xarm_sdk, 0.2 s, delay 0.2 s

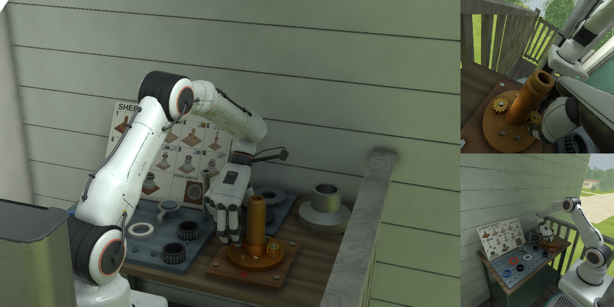R 532 -159 65, -2 -10 -99, -98 19 0, 29, tips 21 40 177, 34 90 178, 9 91 177, -14 61 79, -31 59 72. Base. Camera -803 -580 952, 86 29 -42, 32 -95 1
arm.set_servo_cartesian([532.0, -159.4, 64.5, 179.8, -6.0, -100.7])
arm.set_gripper_position(181)
arm.move_thumb(21.0, 40.5, 176.5)
arm.move_index(33.5, 90.1, 177.6)
arm.move_middle(8.8, 91.3, 177.5)
arm.move_ring(-14.2, 61.4, 79.2)
arm.move_little(-31.0, 59.2, 72.1)
base.move(0.0, 0.0, 0.0)

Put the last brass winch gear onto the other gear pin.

arm.set_servo_cartesian([531.9, -159.2, 62.8, 179.9, -6.0, -100.8])
arm.set_gripper_position(164)
arm.move_thumb(21.0, 39.5, 176.5)
arm.move_index(33.5, 89.1, 177.6)
arm.move_middle(8.8, 90.4, 177.5)
arm.move_ring(-14.5, 61.9, 78.8)
arm.move_little(-30.4, 59.1, 72.2)
base.move(-0.1, 0.0, 0.0)
